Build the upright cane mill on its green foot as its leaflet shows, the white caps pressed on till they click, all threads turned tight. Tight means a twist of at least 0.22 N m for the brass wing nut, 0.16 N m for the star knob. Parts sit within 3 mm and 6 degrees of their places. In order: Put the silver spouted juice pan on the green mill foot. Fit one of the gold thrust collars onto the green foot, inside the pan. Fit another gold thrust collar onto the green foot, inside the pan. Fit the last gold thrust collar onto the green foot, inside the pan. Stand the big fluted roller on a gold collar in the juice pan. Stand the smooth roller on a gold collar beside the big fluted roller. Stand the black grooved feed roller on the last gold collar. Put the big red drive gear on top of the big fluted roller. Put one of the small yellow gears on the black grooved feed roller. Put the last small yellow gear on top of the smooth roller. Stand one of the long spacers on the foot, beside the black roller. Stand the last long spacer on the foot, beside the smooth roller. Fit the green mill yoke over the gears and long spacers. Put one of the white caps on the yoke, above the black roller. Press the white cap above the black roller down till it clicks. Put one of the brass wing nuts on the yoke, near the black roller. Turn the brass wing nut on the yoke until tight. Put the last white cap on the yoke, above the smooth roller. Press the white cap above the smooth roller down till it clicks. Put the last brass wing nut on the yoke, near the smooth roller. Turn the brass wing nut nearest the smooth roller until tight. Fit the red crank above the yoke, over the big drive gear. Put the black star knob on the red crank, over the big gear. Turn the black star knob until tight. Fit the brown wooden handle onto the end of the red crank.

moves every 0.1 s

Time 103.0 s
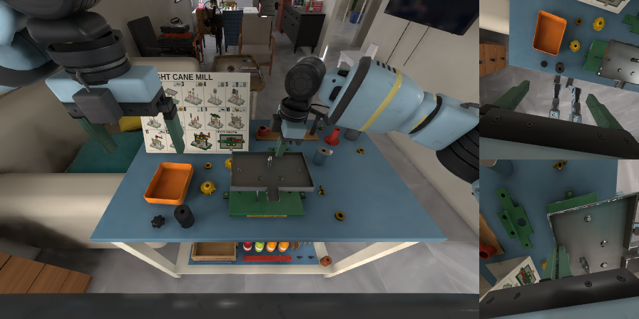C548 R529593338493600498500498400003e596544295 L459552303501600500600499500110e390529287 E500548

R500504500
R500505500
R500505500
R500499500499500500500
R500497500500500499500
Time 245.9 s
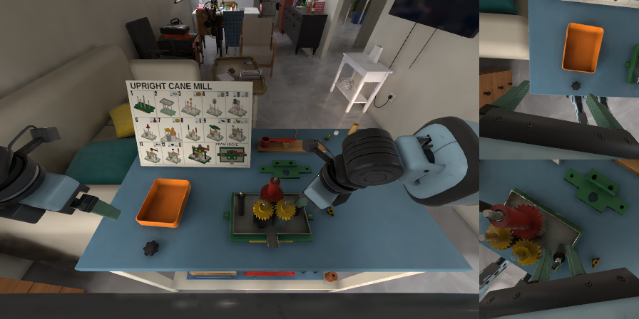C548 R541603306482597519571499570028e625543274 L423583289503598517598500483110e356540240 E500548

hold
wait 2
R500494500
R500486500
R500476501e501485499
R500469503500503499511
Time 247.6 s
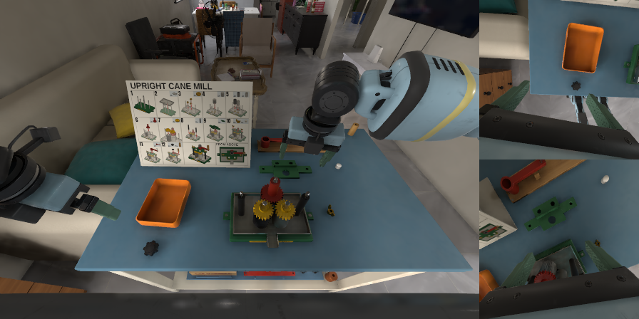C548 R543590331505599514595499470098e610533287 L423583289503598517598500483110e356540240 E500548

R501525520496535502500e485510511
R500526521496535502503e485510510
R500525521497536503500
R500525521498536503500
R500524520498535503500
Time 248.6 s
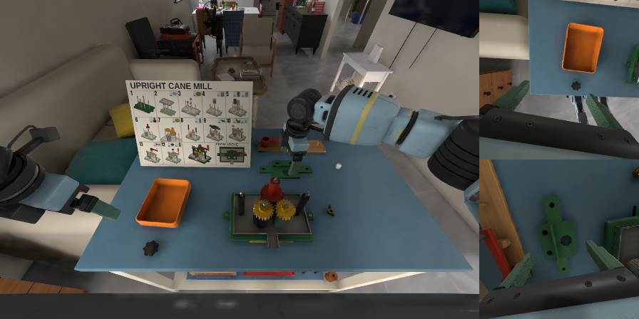C548 R543615351501600500504500400101e595547295 L423583289503598517598500483110e356540240 E500548

R500505505500507501500
hold
R500500500501500500500
hold
hold
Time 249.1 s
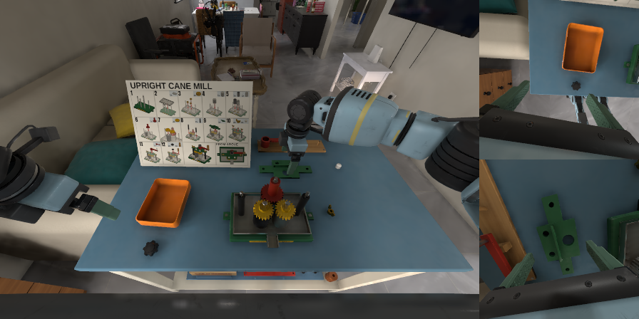C548 R543616352500600500500500400101e594548296 L423582289503598517598500483110e356540240 E500548

hold
R501506499
R501512498
R501520498499500501500
R501523499
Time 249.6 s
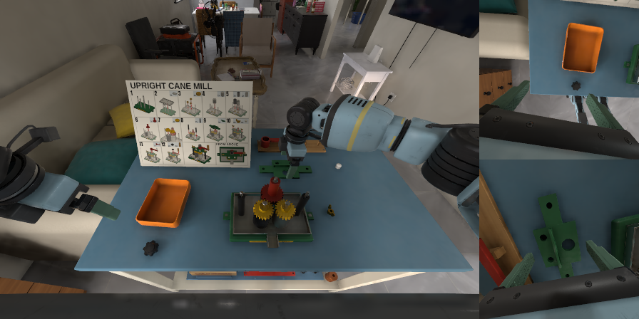C548 R543622351500600500500500400101e595551295 L423583289503598517598500483110e356540240 E500548

R500519499
R500512500
R500506500
hold
hold
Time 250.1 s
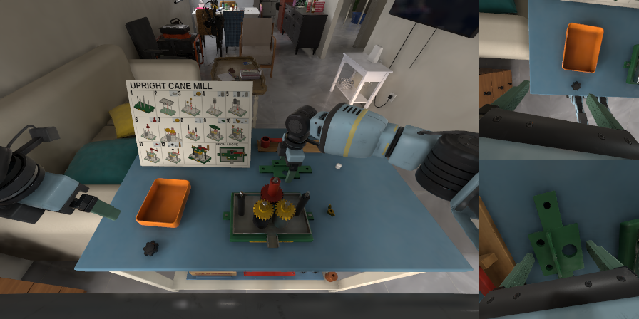C548 R543627351500600500500500400101e594555295 L423582289503598517598500483110e356540240 E500548

R500500500500500500460
R500500500500500500460
R500500500500500500460
R500500500500500500490
R500500500500500500490
R500500500500500500490
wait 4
R500493500
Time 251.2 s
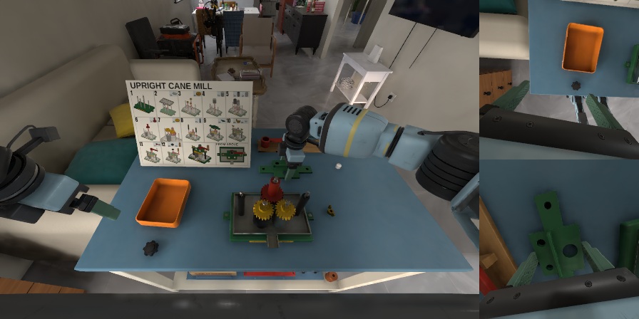C548 R543627351500600500500500400084e594555295 L423583289503598517598500483110e356540240 E500548

R499485498
R496471495e505482500
R494459489
R492452484
R491452480
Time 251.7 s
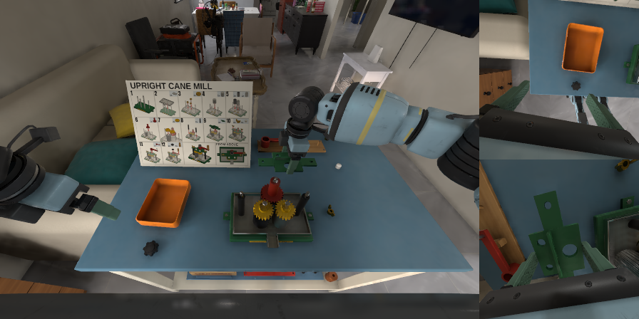C548 R540609345500600500500500400084e598546294 L423583289503598517598500483110e356540240 E500548

R490452478
R489452478e505475497
R489452478e503474497
R490452478500499500500e502477497
R491457480500497500500e501479497
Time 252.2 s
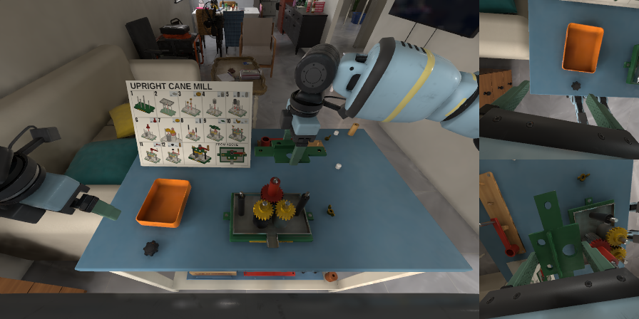C548 R535584334500600500501500400084e600534292 L423583289503598517598500483110e356540240 E500548

R492466484500494500500e499482498
R494478489500488500500
R496489494500482500500
R498496497500479500500
R499498498500478500500
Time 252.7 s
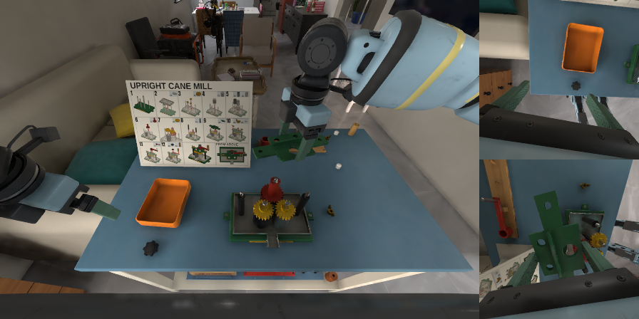C548 R533576329500600500530500405084e600529292 L423583289503598517598500483110e356540240 E500548

R499499498500478500500
R499498497500478500500
R499498497500478500500
R499499498500478500500e499497500
R499499498500478500500
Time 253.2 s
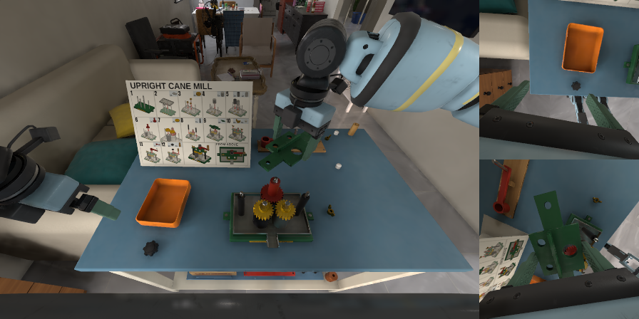C548 R532576328500600499567499426084e600530292 L423583289503598517598500483110e356540240 E500548

R499498498501478500500
R499498498501478500500
R499498498500478500500
R499498497500478500500
R499498497500478500500
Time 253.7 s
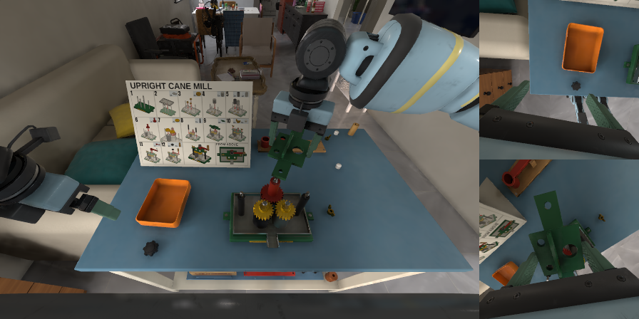C548 R532576327500600500592500460084e600531292 L423583289503598517598500483110e356540240 E500548

R499498497500477500500
R499499498500478500500
R499499498500478500500e500500500
R499498498500478500500
R498498497501478500500
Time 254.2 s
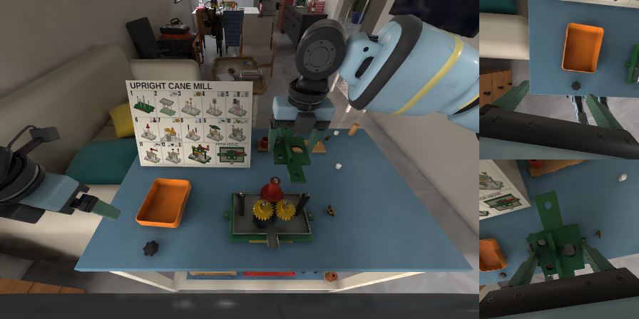C548 R531576326500600500600500502084e600532293 L423583289503598517598500483110e356540240 E500548

R499499497501479500500
R499498498500479500500e500500500
R499498498500478500500
R499498498500478500500
R499498498500478500500e500500500
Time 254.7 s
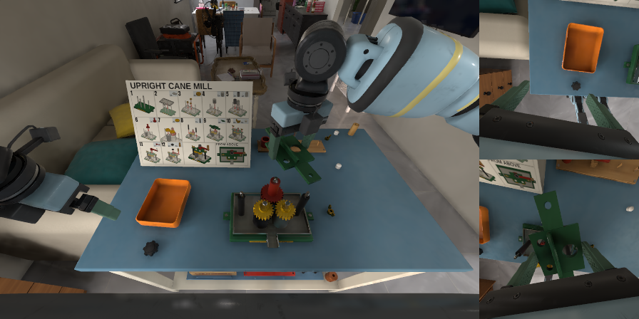C548 R530576325500600500591500542084e600533293 L423583289503598517598500483110e356540240 E500548

R499498498500477500500
R499498497500477500500
R499499497500478500500
R499499498501478500500e500499500
R499498498501477500500
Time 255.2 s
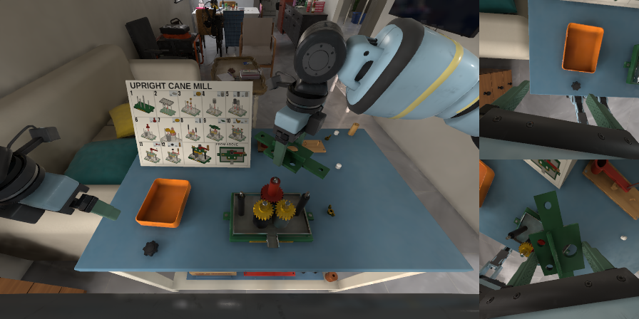C548 R530576324501600500565499576084e599534293 L423582289503598517598500483110e356540240 E500548

R499498497500477500500
R499498497500478500500
R498498498500478500500
R499498498500478500500e499498500
R499499497500478500500
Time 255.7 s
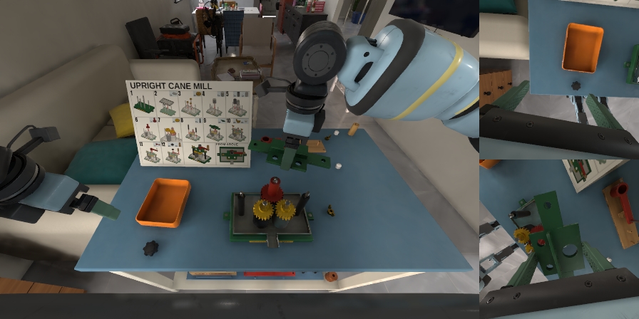C548 R529576322501600500527500596084e599535293 L423583289503598517598500483110e356540240 E500548

R498498495500479500500
R497499493500481500500
R495500489500486500500
R493503486500492500500
R494504489500496500500
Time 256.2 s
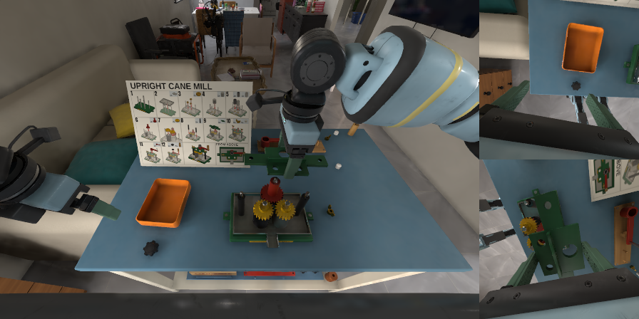C548 R527578317501600500500500600084e599536293 L423583289503598517598500483110e356540240 E500548

R497504495
R499502498
hold
hold
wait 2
R498498496
